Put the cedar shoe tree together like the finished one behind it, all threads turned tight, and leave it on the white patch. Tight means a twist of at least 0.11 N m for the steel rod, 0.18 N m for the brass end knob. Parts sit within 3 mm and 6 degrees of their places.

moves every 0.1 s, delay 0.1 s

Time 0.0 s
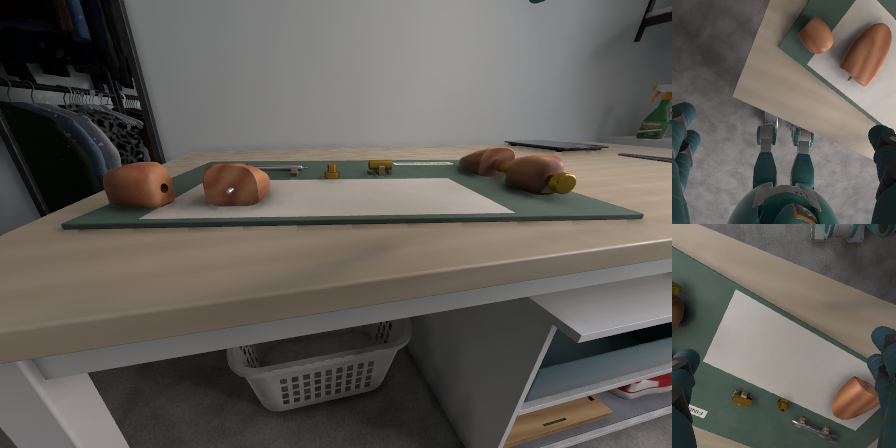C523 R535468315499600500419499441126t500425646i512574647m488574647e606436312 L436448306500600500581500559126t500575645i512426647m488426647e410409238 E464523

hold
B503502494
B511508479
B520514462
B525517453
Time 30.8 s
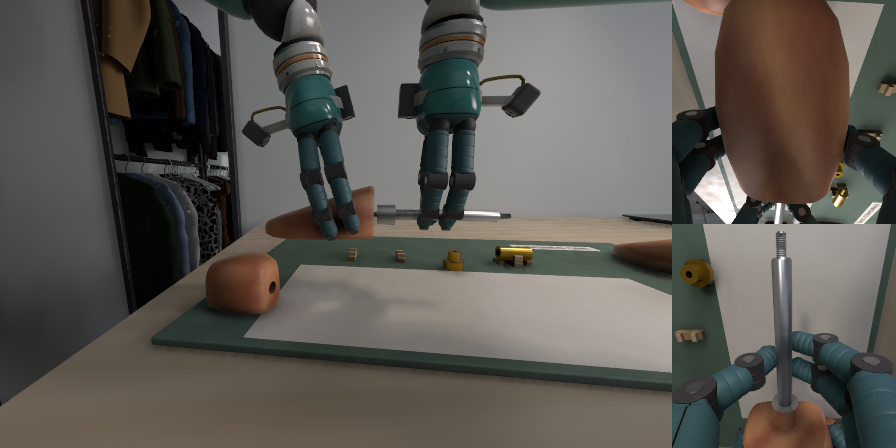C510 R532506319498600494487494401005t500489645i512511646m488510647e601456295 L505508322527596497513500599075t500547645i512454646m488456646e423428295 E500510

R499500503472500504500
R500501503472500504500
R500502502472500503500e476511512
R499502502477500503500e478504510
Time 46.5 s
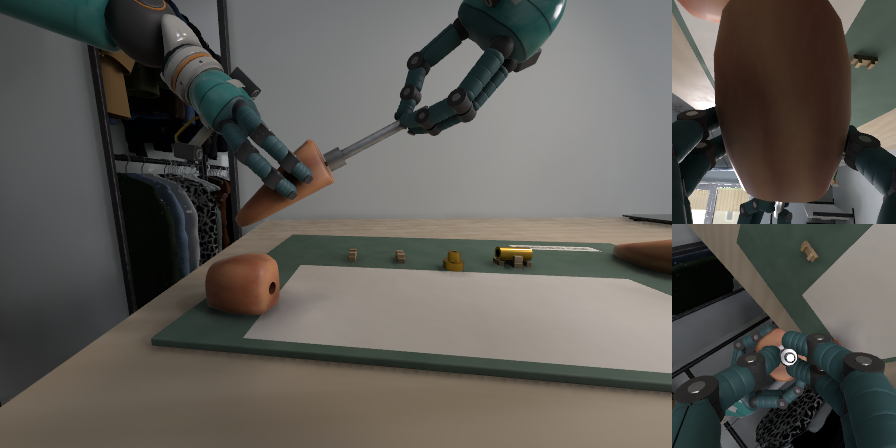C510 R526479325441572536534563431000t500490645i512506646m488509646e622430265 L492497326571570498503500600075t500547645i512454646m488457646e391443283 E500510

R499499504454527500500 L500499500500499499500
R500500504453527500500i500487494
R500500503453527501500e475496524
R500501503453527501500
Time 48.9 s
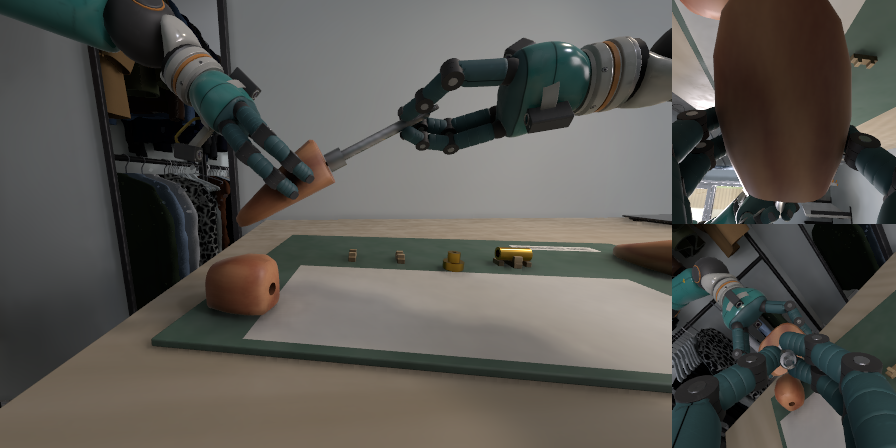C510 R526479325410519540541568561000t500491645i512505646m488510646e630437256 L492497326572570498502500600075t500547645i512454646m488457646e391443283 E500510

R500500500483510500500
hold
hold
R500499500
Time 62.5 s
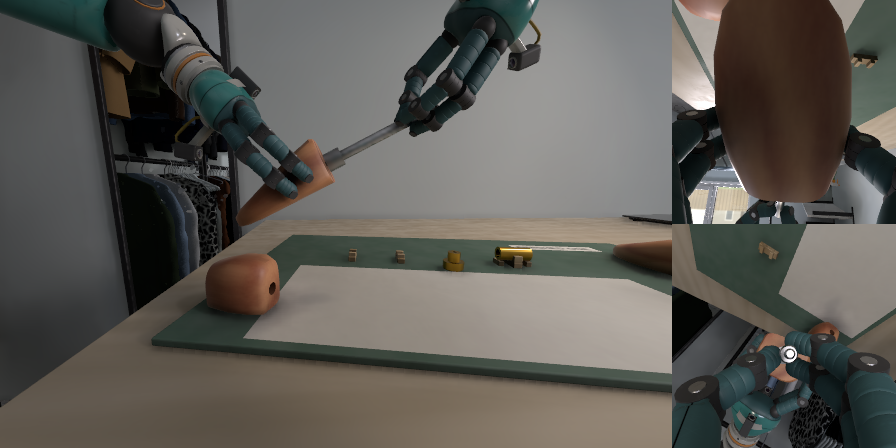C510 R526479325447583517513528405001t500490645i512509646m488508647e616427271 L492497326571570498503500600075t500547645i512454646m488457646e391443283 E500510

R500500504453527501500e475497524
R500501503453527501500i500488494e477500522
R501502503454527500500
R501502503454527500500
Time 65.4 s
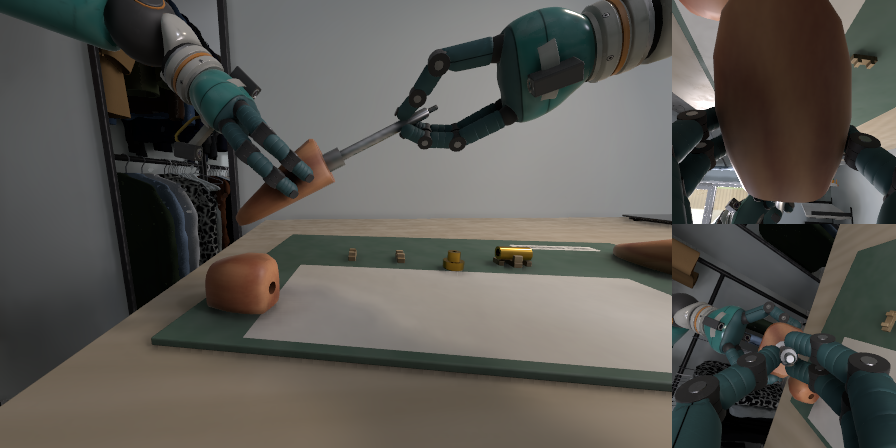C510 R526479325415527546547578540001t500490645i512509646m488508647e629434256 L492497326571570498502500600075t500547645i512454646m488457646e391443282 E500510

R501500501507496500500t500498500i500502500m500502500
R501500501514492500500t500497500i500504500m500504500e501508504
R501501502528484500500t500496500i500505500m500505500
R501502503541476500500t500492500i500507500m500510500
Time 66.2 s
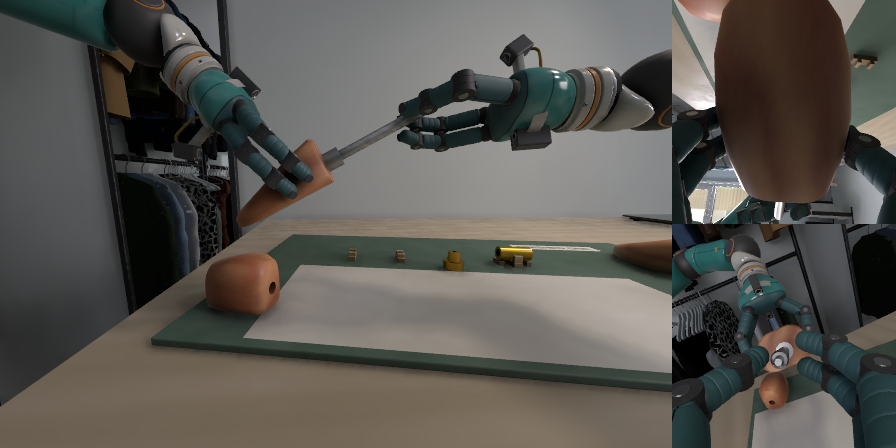C510 R526480325401504510511512599022t500479645i512517646m488518647e623440271 L492497326571570498503500600075t500547645i512454646m488457646e391443282 E500510

R499499503547473500500
R499499503548473500500t500501500
R499498502548472500500e474499525
R498498502547473499500
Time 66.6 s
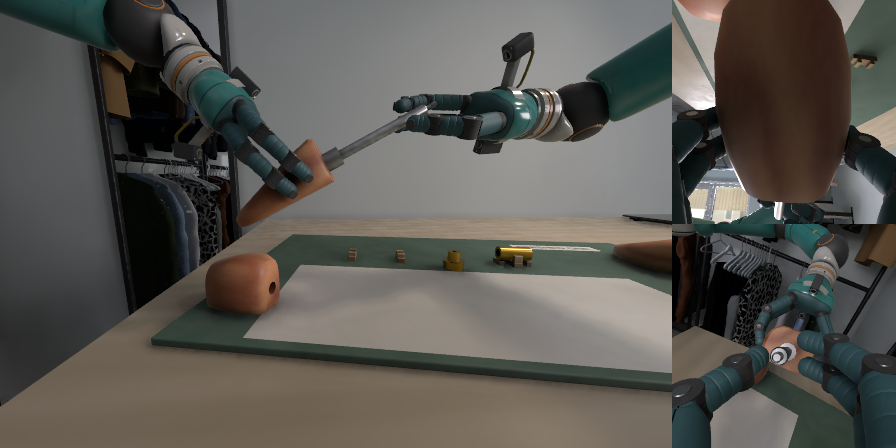C510 R526480326404513473471445578021t500480645i512518646m488518647e612442283 L492497326572570498503500600075t500547645i512454646m488457646e391443282 E500510

R497497502547473499500
R498497501548473499500
R498497500548473500500e485484504
R498497499548473499500
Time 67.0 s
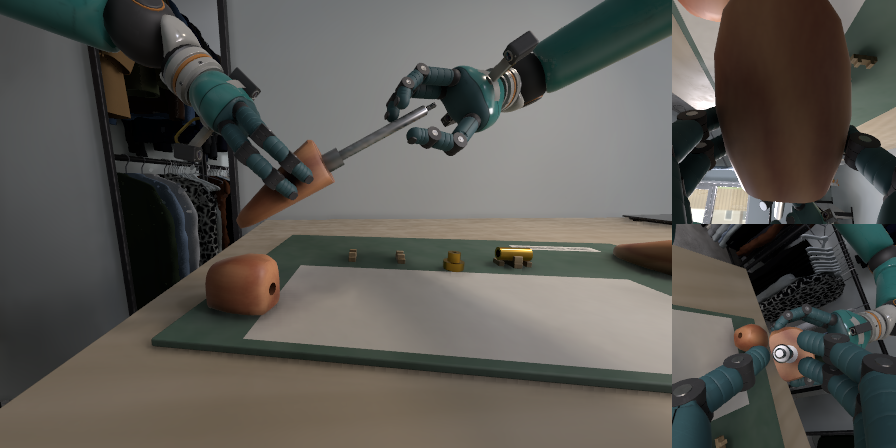C510 R526480326421542456450414507021t500480645i512518646m488518647e604438287 L492497326572570498503500600075t500547645i512454646m488457646e391443282 E500510

R498497498548472499500
R499497498547473499500
R499497498547473499500e507482485
R499497497547473499500
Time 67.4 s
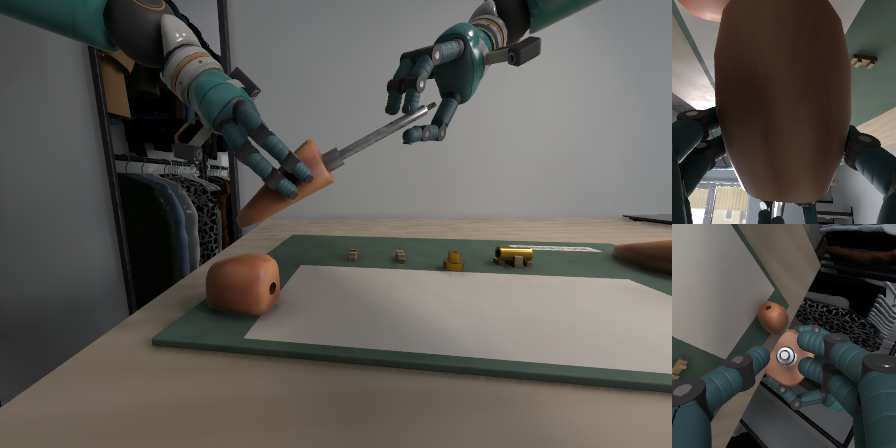C510 R526479326439573468462438432021t500481645i512518646m488518647e605430283 L492497326572570498503500600075t500547645i512454646m488457646e391443282 E500510

R499498497548472499500
R500499496548472499500e521492476
R501500496547473499500e523495474
R501500496547473500500
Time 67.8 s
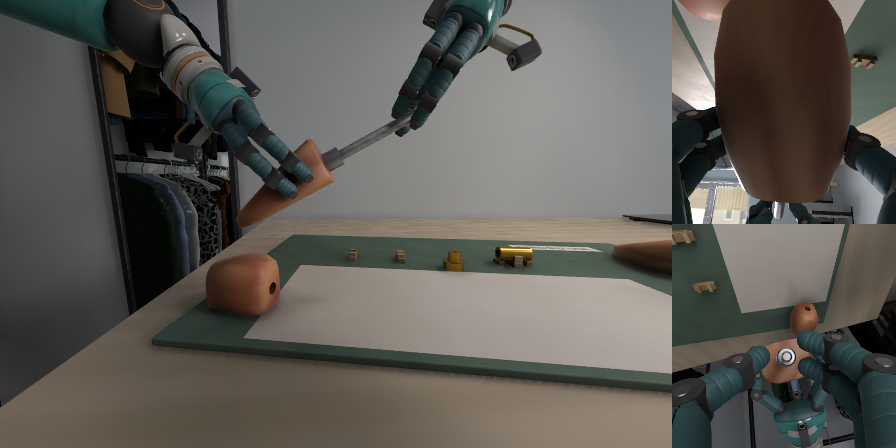C510 R525479326447585503499503400021t500481645i512518646m488518647e613427273 L492497326572570498503500600075t500547645i512454646m488457646e391443282 E500510

R501501496547473500500
R501501497546474500500
R501501497539477499500
R501501498530483499500
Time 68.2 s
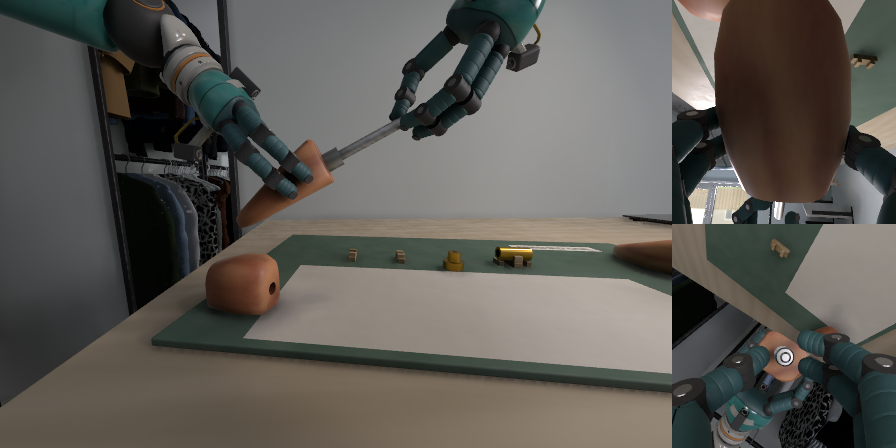C510 R526479325441572537535564432021t500481645i512518646m488518647e624432263 L492497326572570498503500600075t500547645i512454646m488457646e391443282 E500510

R500501499517491500500
hold
hold
hold
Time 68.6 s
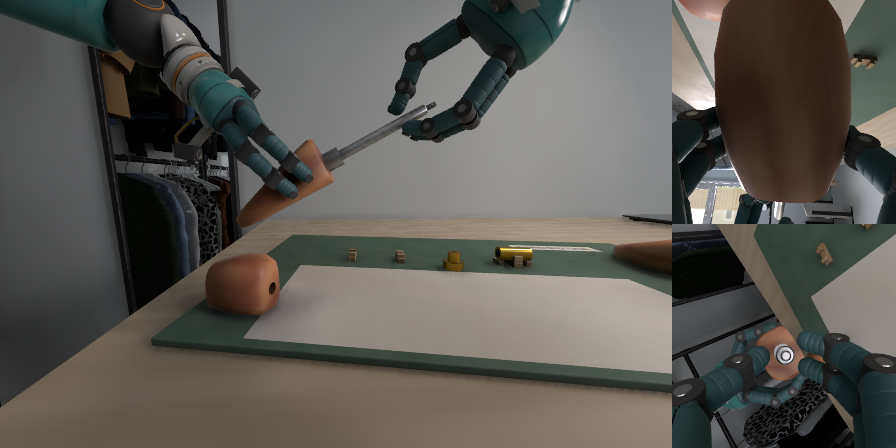C510 R525479325436563544543576452021t500481645i512518646m488518647e626434261 L492497326572570498503500600075t500547645i512454646m488457646e391443282 E500510

R500501501t500505500i500496500m500495500
hold
R500500501t500505500m500495500
Rt500505500i500496500m500495500
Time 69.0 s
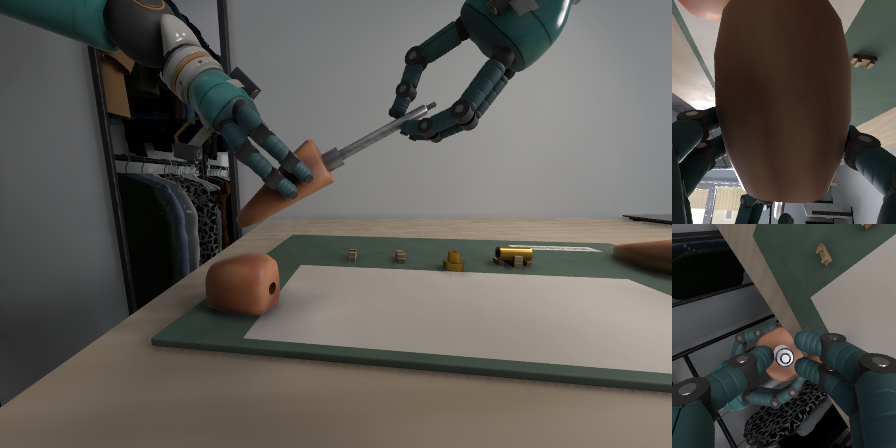C510 R525479325436564544543576451012t500485645i512515646m488514647e626434262 L492497326572570498503500600075t500547645i512454646m488457646e391443282 E500510

Rt500505500i500496500m500495500
R500500500499500500500t500505500i500496500m500495500
Rt500503500i500496500m500495500
Rt500499500i500496501m500499500
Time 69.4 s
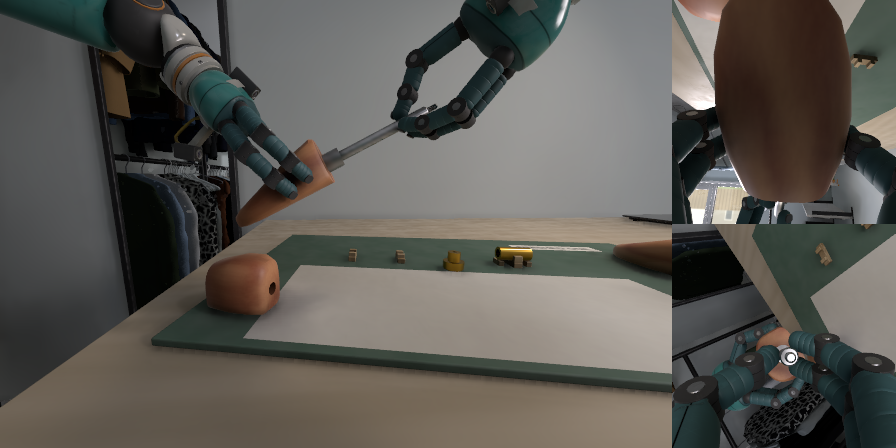C510 R525479325436564543543576450005t500489646i512511646m488510647e626434262 L492497326571570498503500600075t500547645i512454646m488457646e391443282 E500510

R500500500498501500500i500495500m500500499
R500500500495503500500t500509496i500495498m500493497e497495501
R500499501490506500500t500525487i500485492m500481491
R500499501483510500500t500531481i500481488m500476488
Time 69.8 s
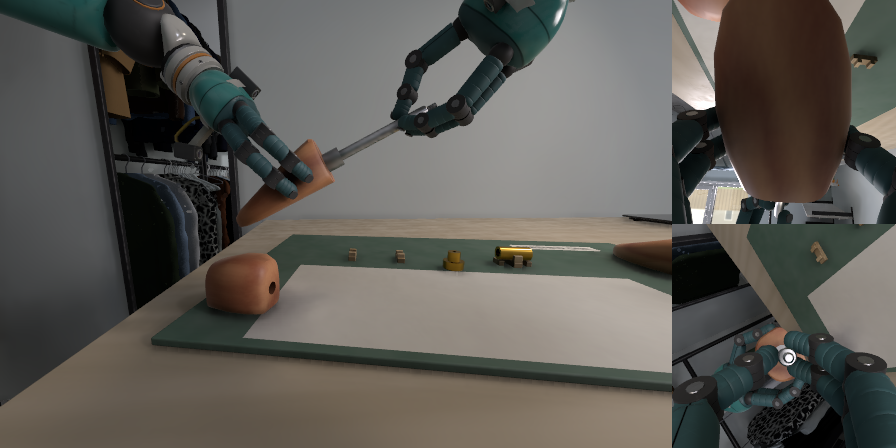C510 R526479325438567541540572443001t500490645i512508646m488509646e624432263 L492497326572570498503500600075t500547645i512454646m488457646e391443283 E500510

R499499502471517500500t500529482i500481489
R499499503461523501500t500529482i500480489m500474486
R499499503457526501500t500531479i500478487m500471484e476487522
R500499504456526500500t500534475i500475485m500468481
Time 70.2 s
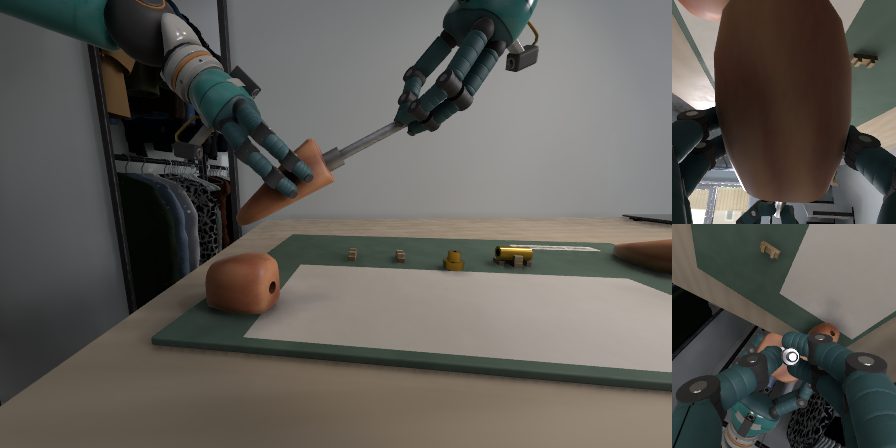C510 R525479326446582518515530406000t500492644i512506645m488510647e616428271 L492497326571570498503500600075t500547645i512454646m488457646e391443282 E500510

R500500504456526500500t500536474i500475484m500466480
R501502503456526500500
R501502503456526500500e480503519
R501502503456526500500
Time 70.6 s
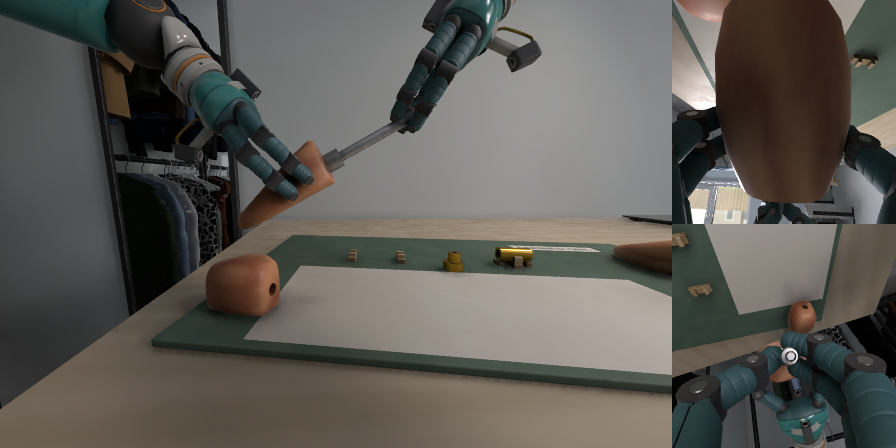C510 R525479326444581482477464409000t500492644i512506645m488510647e607428280 L492498326572570498503500600075t500547645i512454646m488457646e391444283 E500510

R501502503457526499500
R502503503456526499500
R503504502456526500500
R503505501456525499500e501516507
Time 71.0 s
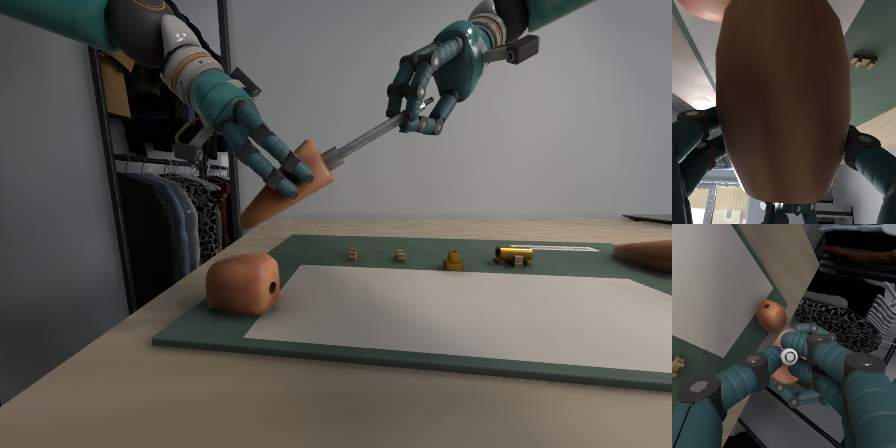C510 R525479326430559459453419464000t500492644i512506645m488510647e603435287 L492497326572570498503500600075t500547645i512454646m488457646e391443282 E500510

R503504501455525499500t500535474m500465478e504513503
R503504500455526499500
R503505499457525499500
R503504498459523499500
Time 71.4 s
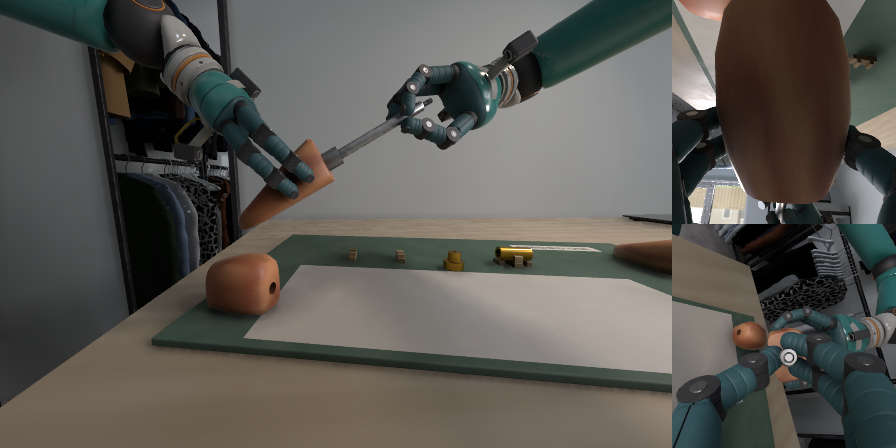C510 R526479326413529459456419538000t500492644i512505645m488510647e607441286 L492497327572570498502501600075t500547645i512454646m488457646e391443282 E500510

R503503498463521499500
R502503498467519499500
R502502498469517499500e514497486
R502502498471516500500
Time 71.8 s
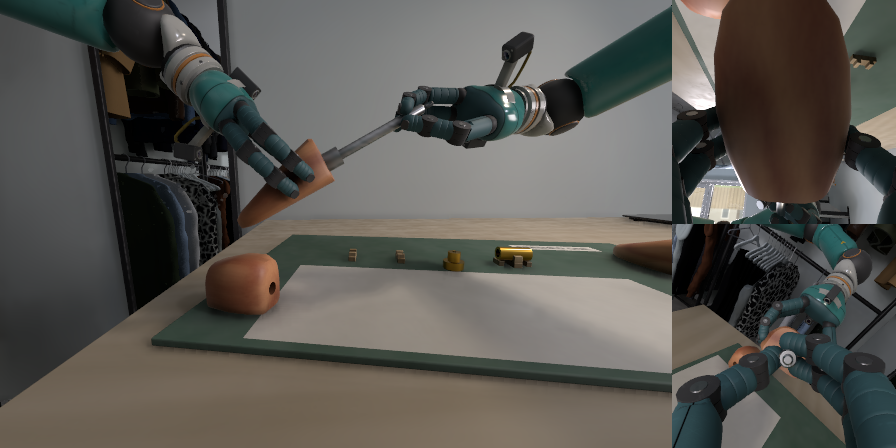C510 R526480326403510477475451583000t500492644i512505645m488510647e615442281 L492497327572570499501501600075t500547645i512454646m488457646e391443282 E500510

R501501498474514500500i500477486
R502502498477512499500
R501501498483509499500
R501500498489506499500i500480487m500464477
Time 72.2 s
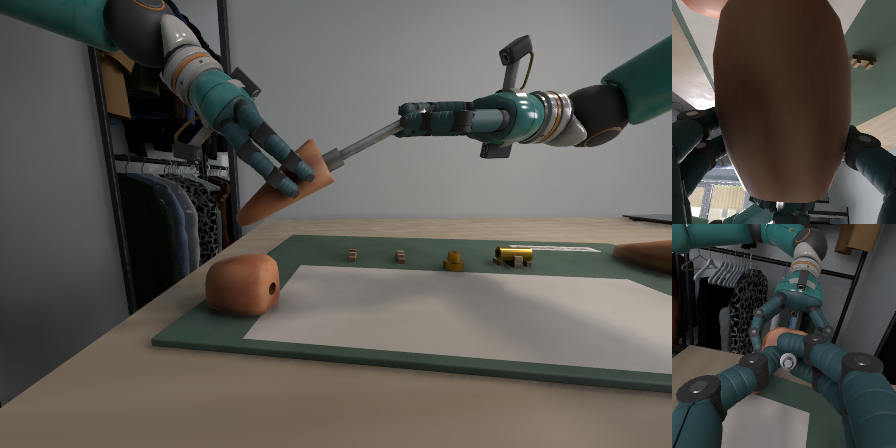C510 R526480326400504493492481598000t500492644i512503644m488511647e619442275 L492497327572570499501501600075t500547645i512454646m488457646e391443282 E500510

hold
hold
R501500500500500500500
hold
hold
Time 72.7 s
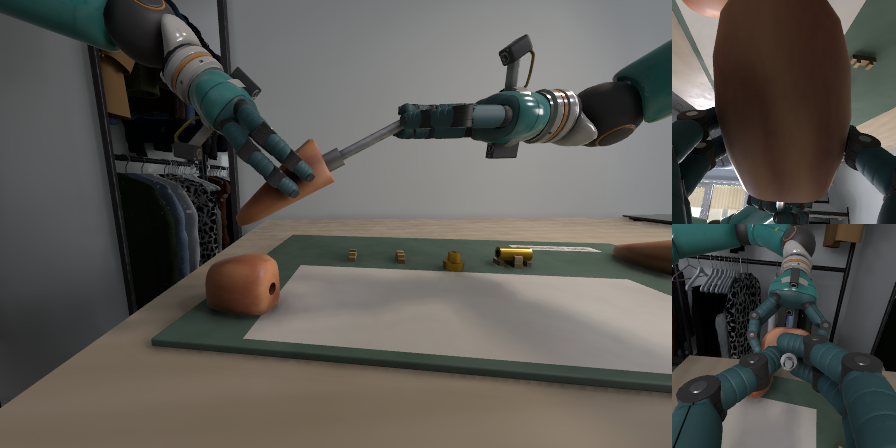C510 R526480326400504496495485599000t500492644i512503644m488511647e620442274 L492497327572570499501501600075t500547645i512454646m488457646e391443282 E500510

R500500499498501500500
R500500499495502500500t500534475i500481488m500463476
R501500499491505500500
R501500498488507500500
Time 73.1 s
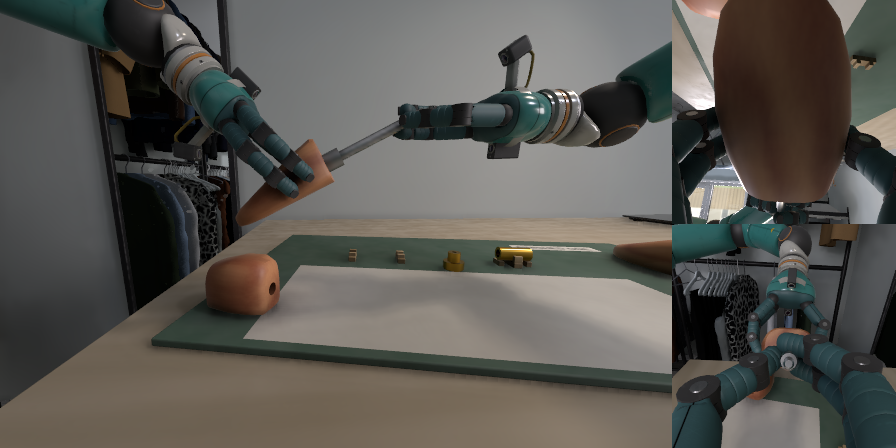C510 R526480326400503499499493600000t500492644i512503644m488511647e621442273 L492497327572570498501501600075t500547645i512454646m488457646e391443282 E500510

R501500498489506500500
R501500499492504500500
R500500499496502499500
R500499499i500483489m500462475
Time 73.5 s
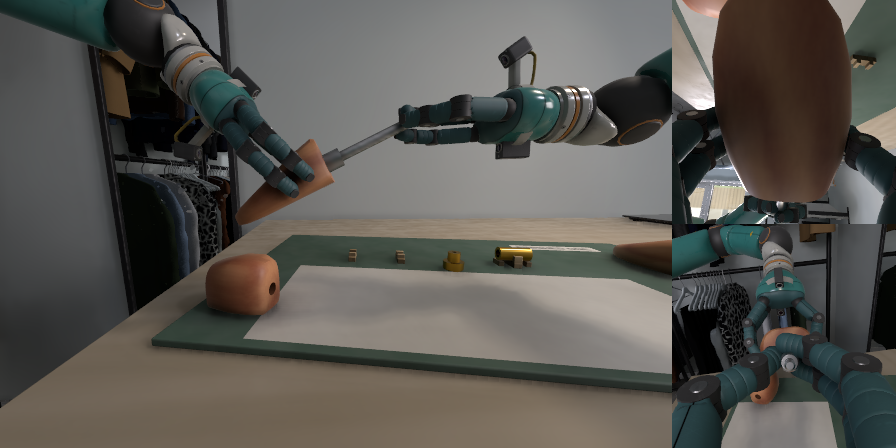C510 R526480326400504506506505600000t500492644i512502644m488511647e623441271 L492497327572570499501501600075t500547645i512454646m488457646e391443282 E500510

R501499499500500500500
R501500500
R501500500500500500500
R500500499498501500500
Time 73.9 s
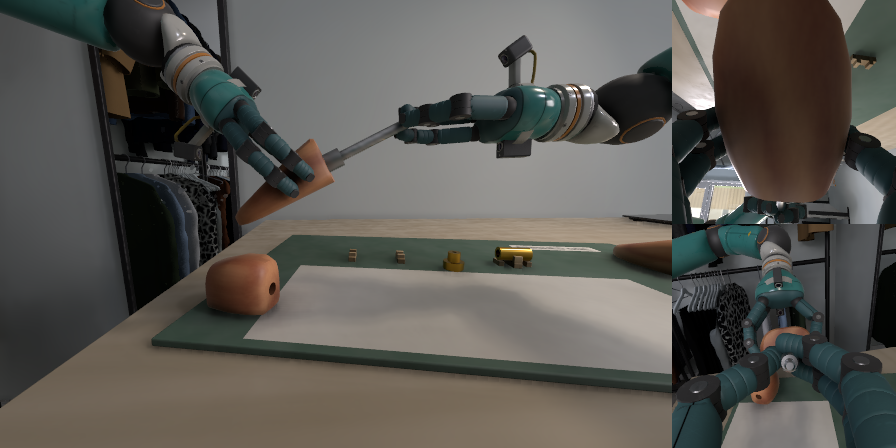C510 R526480326400504506506505600000t500492644i512502644m488511647e623441271 L492497327572570499501501600075t500547645i512454646m488457646e391443282 E500510

R500500499496502500500
R501500499491505500500i500484490m500461474
R501499498487507500500
R501499498489506500500
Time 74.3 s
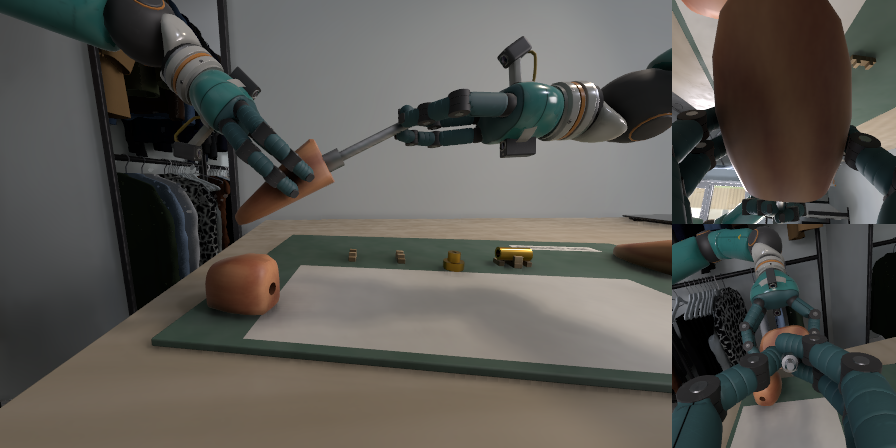C510 R526480325401505513513518598000t500493644i512502644m488511647e625441268 L492497327572570498501501600075t500547645i512454646m488457646e391443282 E500510

R500499499493504500500
R500500499496503500500
hold
hold
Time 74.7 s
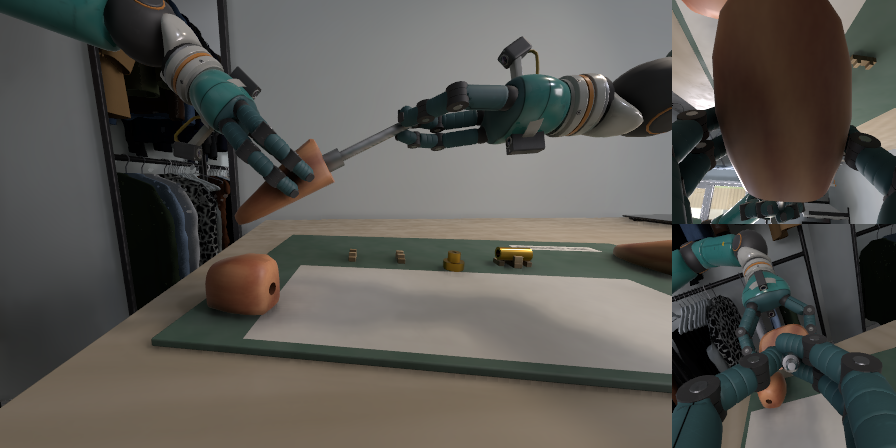C510 R526480325402506517518524595000t500493644i512502644m488511647e626441267 L492497327572570498501501600075t500547645i512454646m488457646e391443282 E500510

R501499499498501500500
R501499499494503500500
R500499499488507501500t500533477i500484492m500461473e503497493
R500499498484509501500
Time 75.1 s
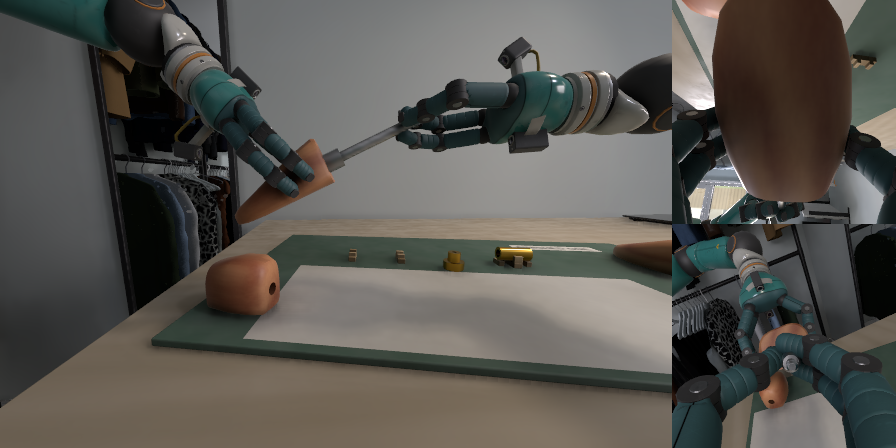C510 R526480325403507521522533592000t500493643i512502644m488511647e626440265 L492497327572570498501501600075t500547645i512454646m488457646e391443282 E500510

R500499498487508500500
R500499498492505500500
R501500499496502500500
Ri500486491m500460472
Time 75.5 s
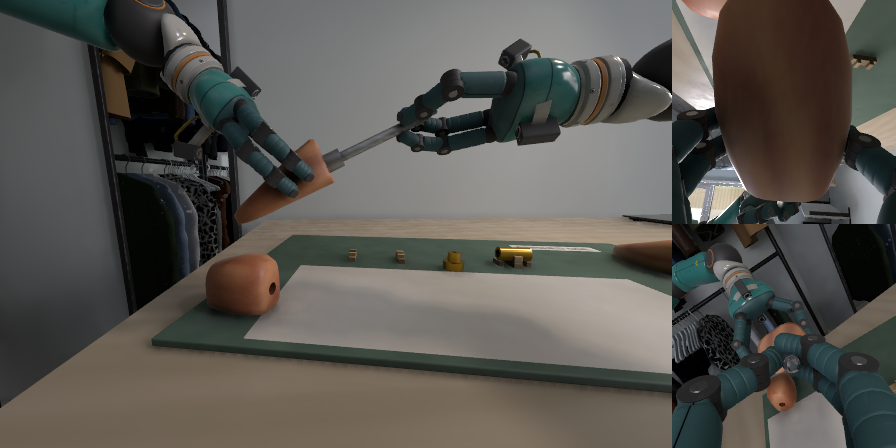C510 R526480325404510528529546584000t500493644i512501644m488511647e628439262 L492497327571570498502501600075t500547645i512454646m488457646e391443282 E500510

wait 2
Rt500518490i500493496m500477488
Rt500501500i500500501m500499500
Rt500499500i500501500m500501500
Rt500497500i500502500m500502500
Rt500497499i500504499m500503499
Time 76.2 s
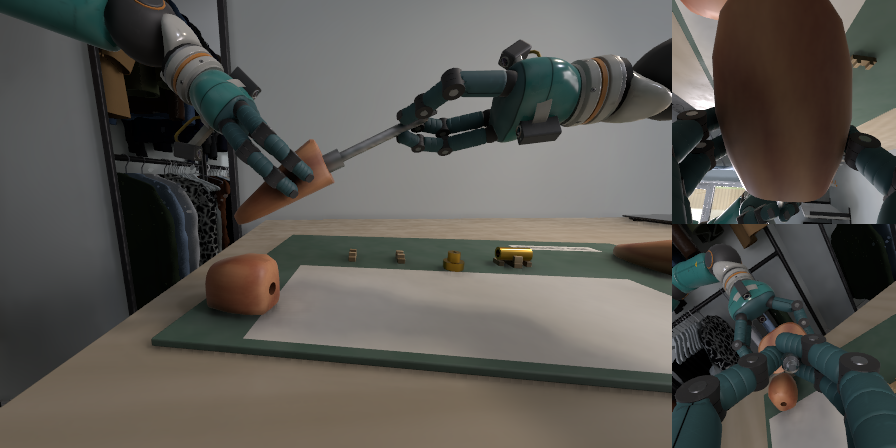C510 R526480325404510528529546584000t500490644i512502645m488513648e628439262 L492497327571570498502501600075t500547645i512454646m488457646e391443282 E500510

Rt500492500i500513501m500507500
R500500499t500481500i500524501m500515499
Rt500479500i500521502m500512499
Rt500488500m500508499
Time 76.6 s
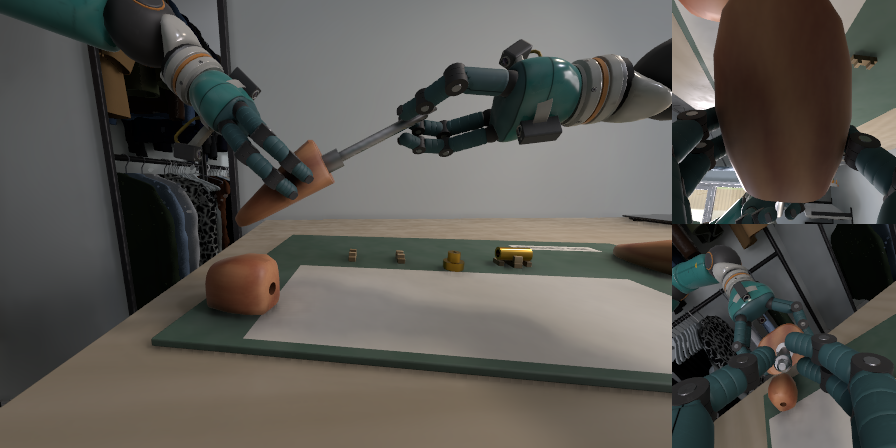C510 R526480325404510528529546584025t500478645i512517645m488522647e628439262 L492497326571570498503500600075t500547645i512454646m488457646e391443282 E500510

Rt500498501
R500499500
R502499500
R505497500
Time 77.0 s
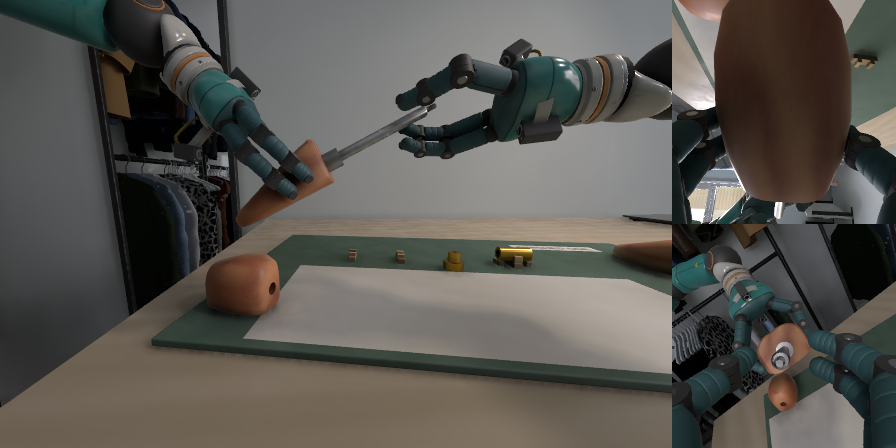C510 R526480325404510528529546584039t500471645i512526646m488527646e628439262 L492497326572570498503500600075t500547645i512454646m488457646e391443282 E500510

R508495499
R510494500503500498500
R510494500509499494500
R512494501518497488500e507500486 L501502499500500501500
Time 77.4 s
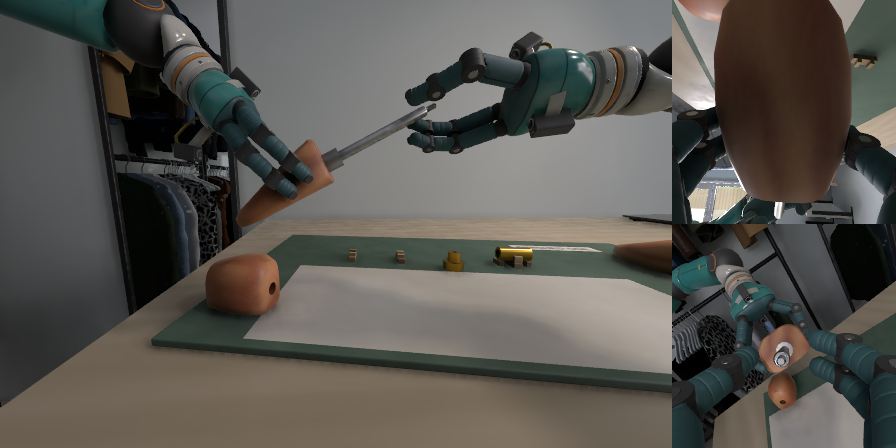C510 R530478325405511528530542585038t500472646i512527646m488527646e630439258 L492497326572570498503500600075t500547645i512454646m488457646e391443282 E500510

R518493502526494482500e508502483 L502507498501501503500
R523494504531492478500e508502483 L508513495501501506500
R524496505533490476500e506501486 L517520492501502509500
R525500506533488476500e504502491 L525523490501502511500
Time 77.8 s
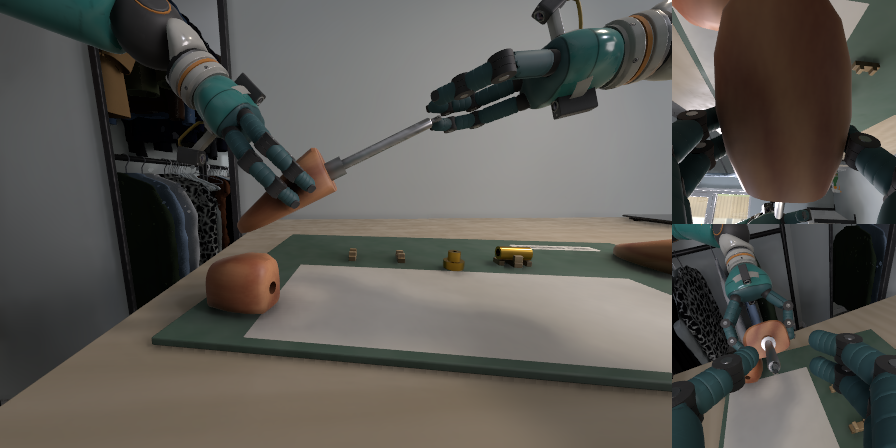C510 R538476326408527527527497596038t500472646i512527646m488527646e633439251 L494502325567574498504499600075t500547645i512454646m488457646e396442286 E500510

R525502507532485477500e503503495 L527525490501502512500
R524504508531483477500 L528523490502503512500
R523505508531482477500 L528524490502503512500
R522506508530480477500 L524520492501502510500
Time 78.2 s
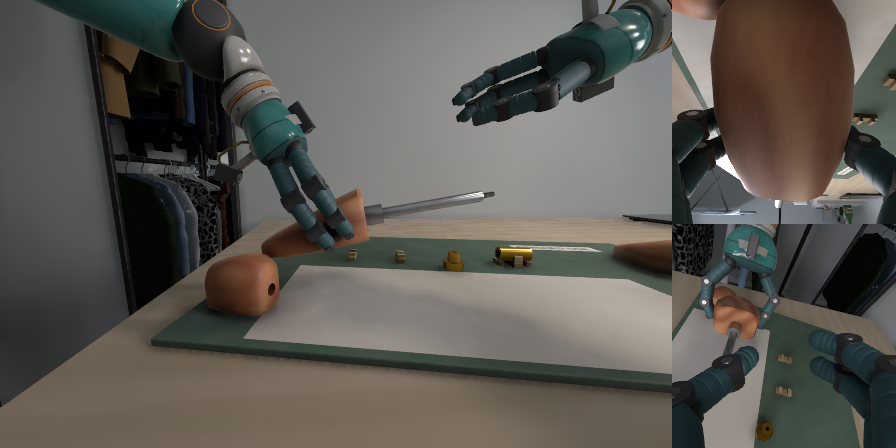C510 R549477329415547524496448585038t500472646i512527646m488527646e633440250 L506513320552585497509498600074t500547645i512455646m488457646e413437295 E500510

R522508508529478477500 L518513494500501507500
R521509509527476478500 L510508497500500504500
R520509509525475478500 L504502499501500502500
R520510509524473479500
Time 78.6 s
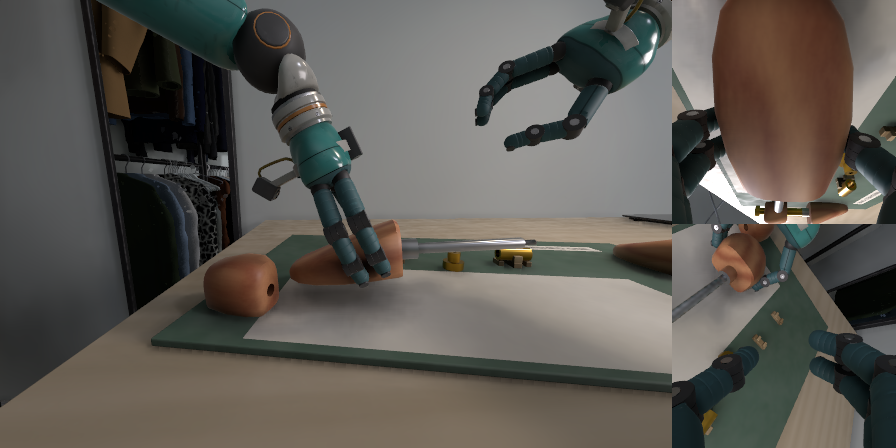C510 R559481332427565521450428548038t500472646i512527646m488527646e632439253 L512519318543590497510498599074t500547645i512455646m488457646e422435297 E500510

R520511508523471479500 L499499499
R519512509522470480500e493495511
R518513509521469480500e492494512
R518514509519468480500e491495514
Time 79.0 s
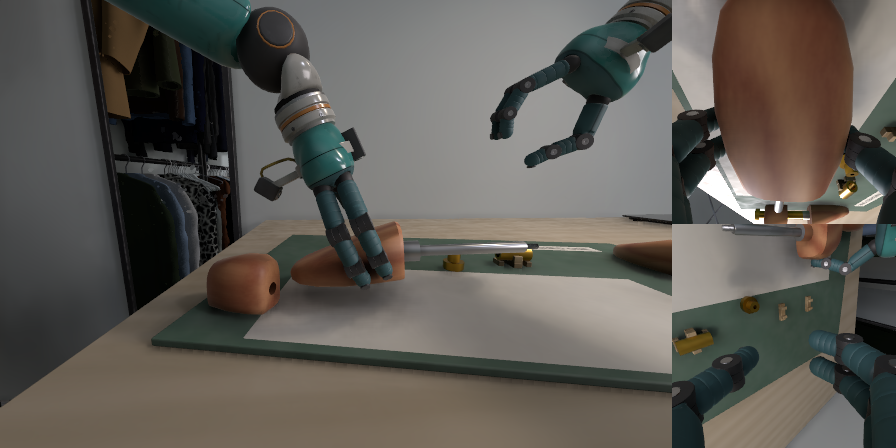C510 R568486336442580516419442496038t500472646i512527646m488527646e629437258 L512519318543590498510498599074t500547645i512455646m488457646e422435297 E500510

R517515509517466481500
R516516509515465482500
R515517509513464482500
R514519509512463482500
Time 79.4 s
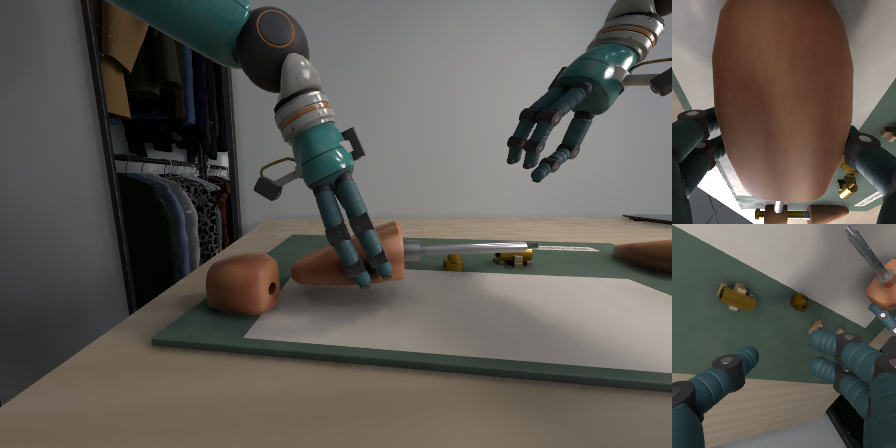C510 R576493340459591511423473442038t500472646i512527646m488527646e625436265 L512519318543590498510498599074t500547645i512455646m488457646e422435297 E500510

R513520509510462483500
R511521509508462484500e487498517
R509522508506462484500
R506522507504461485500
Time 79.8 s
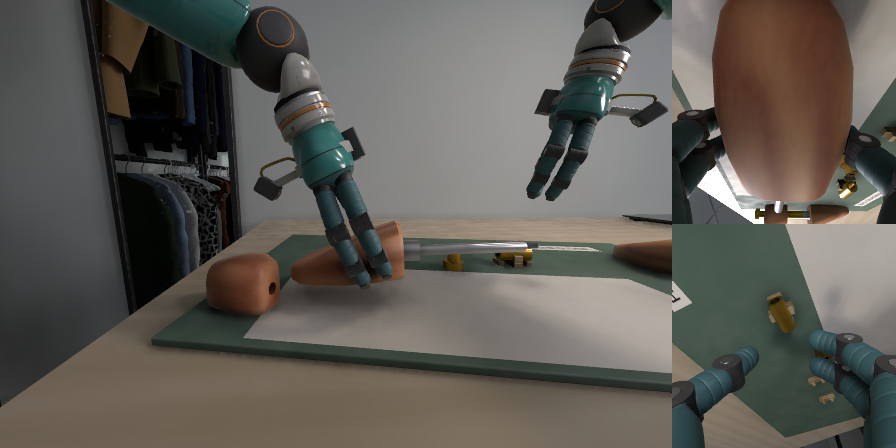C510 R582502344479598506464497407038t500472646i512527646m488527646e620436272 L512519318543590498510498599074t500547645i512455646m488457646e422435297 E500510

R503525505502461486500
R500521503500467488500
R497515501499476491500
R497509501500485495500
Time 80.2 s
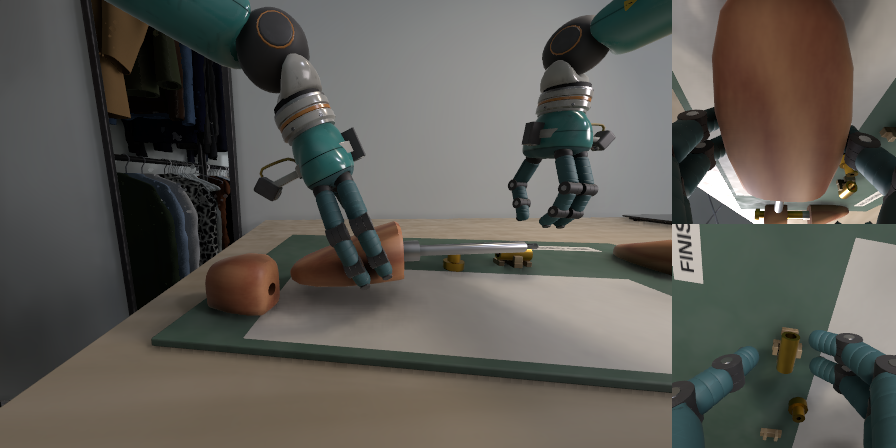C510 R584512345497600500516501401038t500472646i512527646m488527646e614439279 L512519318543590498510498599074t500547645i512455646m488457646e422435297 E500510

R499504500500493498500
hold
hold
hold
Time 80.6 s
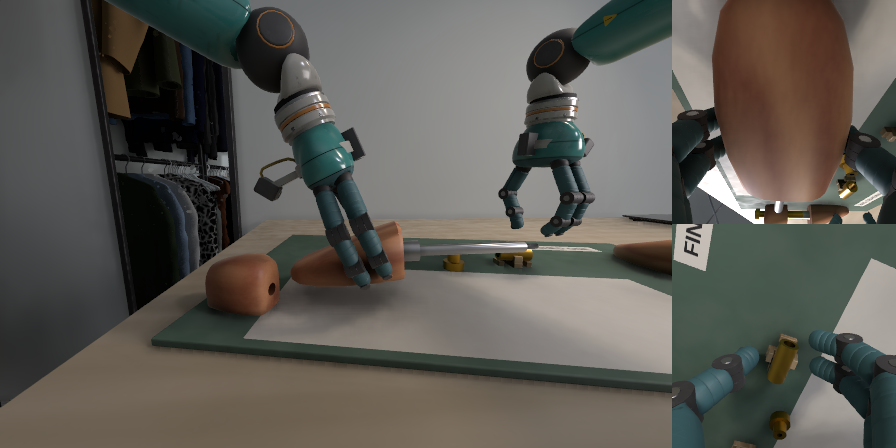C510 R583513345500600500525500403038t500472646i512527646m488527646e614439280 L512519318543590498510498599074t500547645i512455646m488457646e422435297 E500510

R497505500
R494511499
R493518499500501500500
R494521500
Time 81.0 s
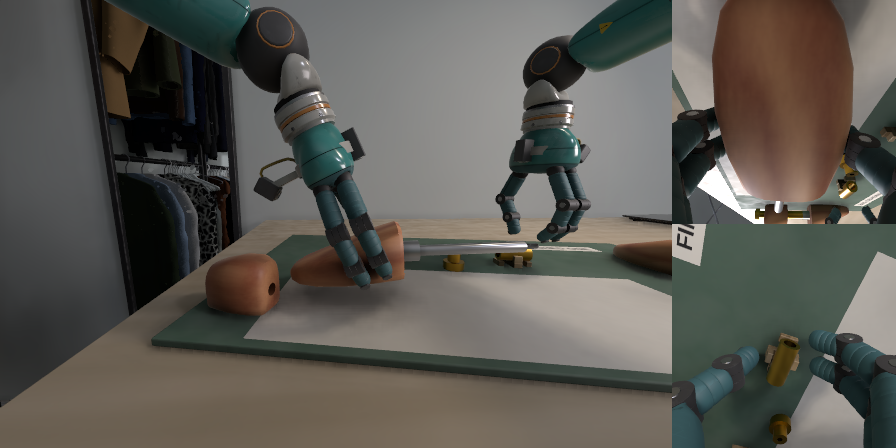C510 R582516345500600500525500403038t500472646i512527646m488527646e613440281 L512519318543590498510498599074t500547645i512455646m488457646e422435297 E500510

R496520499e497504504
R498515500
R499508500
hold
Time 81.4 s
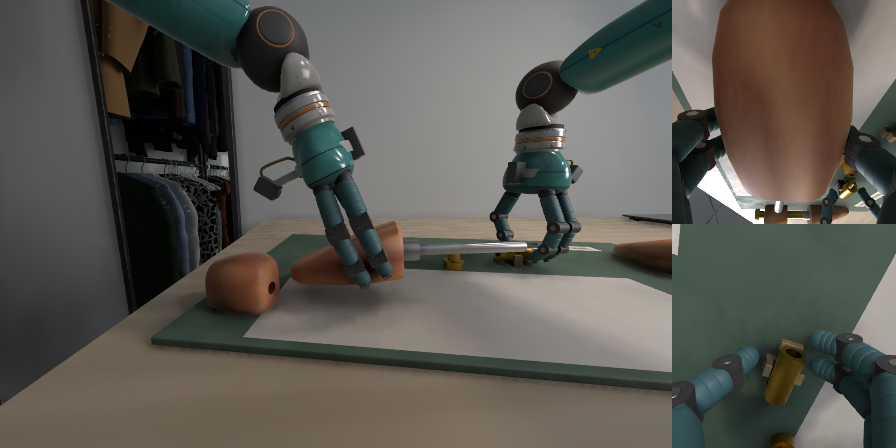C510 R580524345500600500524500403038t500472646i512527646m488527646e612442283 L512518318543590498510498599074t500547645i512455646m488457646e422435297 E500510

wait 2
Rt500505500i500496501m500496501
hold
Rt500505500i500496500m500495500
Rt500505500i500494500m500494500
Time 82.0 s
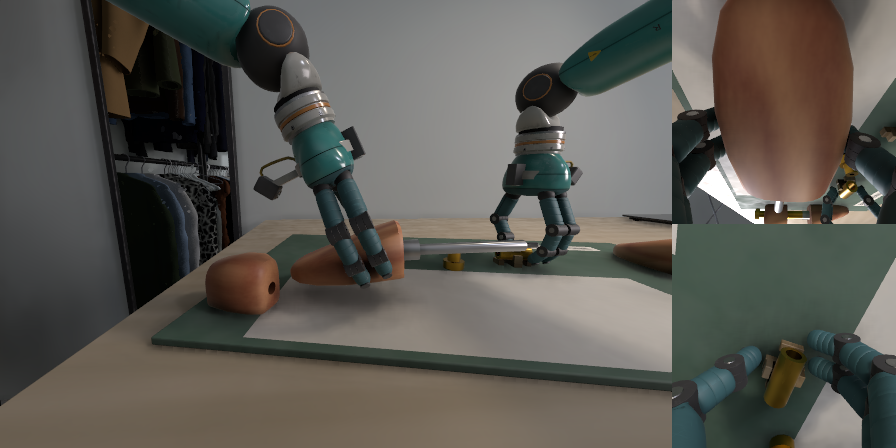C510 R580524345500600500524500403031t500476646i512524647m488525647e612442283 L512518318543590498510498599074t500547645i512455646m488457646e422435297 E500510

Rt500505500i500494500m500494500
Rt500505500m500494500
Rt500505500i500494500m500494500
Rt500505500i500494500m500499500
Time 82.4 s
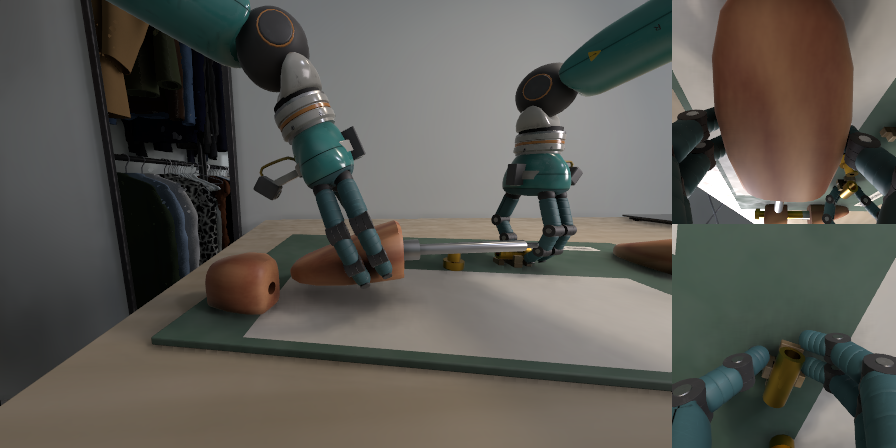C510 R580524345500600500524500403021t500481646i512518647m488519647e612442283 L512518318543590498510498599074t500547645i512455646m488457646e422435297 E500510

Rt500505500i500494500
Rt500506500i500494500m500500499
Rt500506499i500494499
Rt500502499i500494499
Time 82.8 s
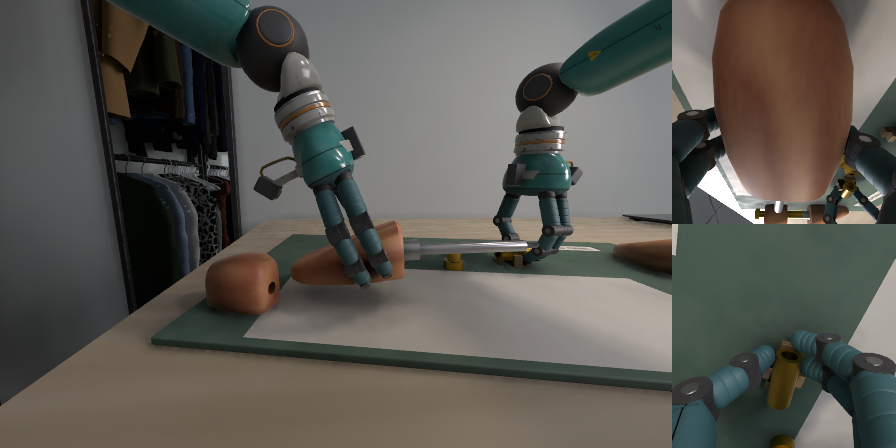C510 R580524345500600500524500403013t500486646i512512647m488519647e612442283 L512518318543590498510498599074t500547645i512455646m488457646e422435297 E500510

Ri500494500
hold
Rt500507498i500498499m500495499
Rt500517493i500491495m500487496
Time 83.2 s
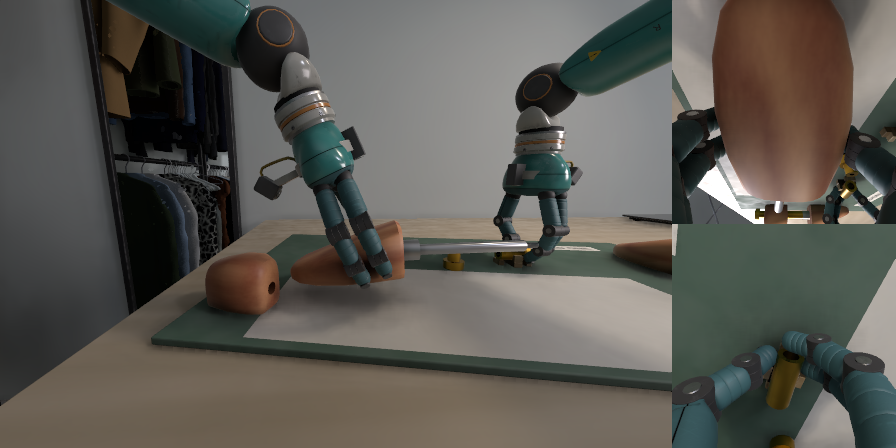C510 R580524345500600500524500403009t500486646i512506647m488519647e612442283 L512518318543590498510498599074t500547645i512455646m488457646e422435297 E500510

Rt500526486i500484490m500480492
Rt500520490i500489494m500482493
Rt500512494i500497498m500484494
hold
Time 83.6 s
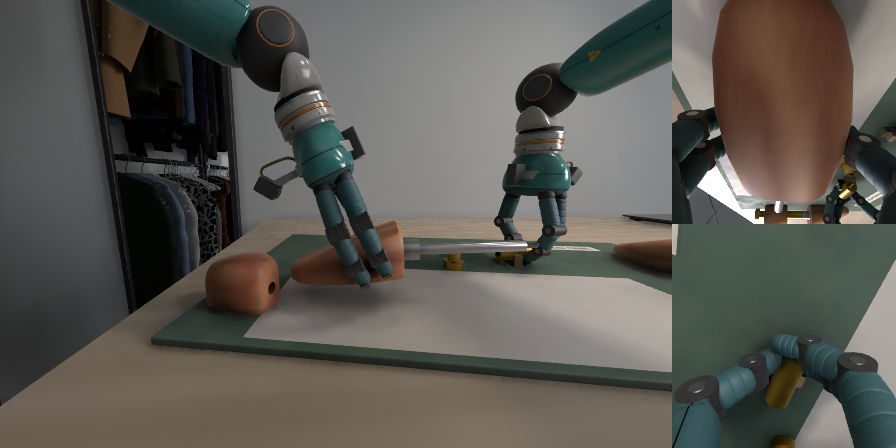C510 R580524345500600500524500403001t500491644i512498642m488520647e612442283 L512518318543590498510498599074t500547645i512455646m488457646e422435297 E500510

R500499499t500509496i500500501m500486495
hold
R500497500t500511495i500498499m500485494
R500494500t500510496i500499499m500486495
